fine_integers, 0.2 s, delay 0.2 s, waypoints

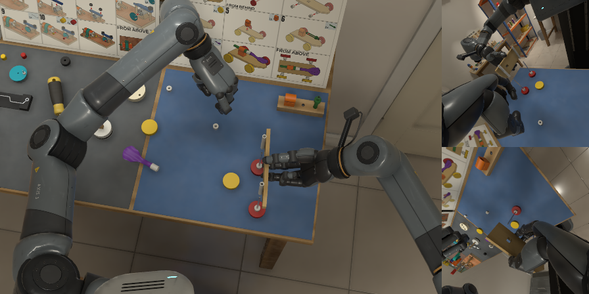R 455 -91 187, -20 98 -2, -1 -2 -100, 51, tips 16 36 123, 29 103 123, 6 103 124, -13 40 67. L 579 60 155, -3 -4 -100, 48 88 -5, 12, tips 17 -26 108, 26 -66 109, 6 -44 75, -13 -40 66. Camera 51 -93 1289, 35 9 -93, 26 -97 0
45519,-9120,18695,-15855,-1511,1628,5073,1612,3577,12290,2878,10290,12306,560,10310,12384,-1305,3979,6710,57938,5974,15462,-7682,-30207,721,1246,1746,-2602,10760,2572,-6621,10873,560,-4375,7493,-1313,-4041,6632

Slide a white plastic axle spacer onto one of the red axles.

45127,-9150,17693,-15762,-1432,1669,3599,1928,5409,11621,2771,9318,12516,560,9438,12458,-1293,3981,6701,57891,5904,15426,-7617,-30149,695,1268,1750,-2585,10766,2558,-6642,10881,560,-4377,7508,-1315,-4041,6645
